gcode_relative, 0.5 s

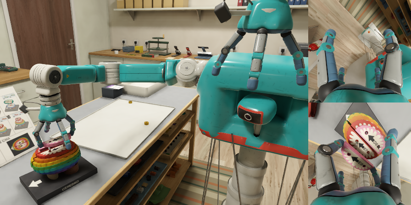R 429 -586 180, -1 0 -100, -96 27 1, 89, tips 0 -53 123, 80 0 120, 0 49 123, -77 0 122. L 418 -18 457, 0 0 -100, 0 -100 0, 126, tips 0 73 123, 73 0 123, 0 -73 123, -73 0 123. Base. Camera 865 -6 550, -84 -42 -35, -45 89 1

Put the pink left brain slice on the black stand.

T1 G91 G1 X-4.7 Y-17.5 Z-3.4 A0.0 B0.0 C0.0 S73.6
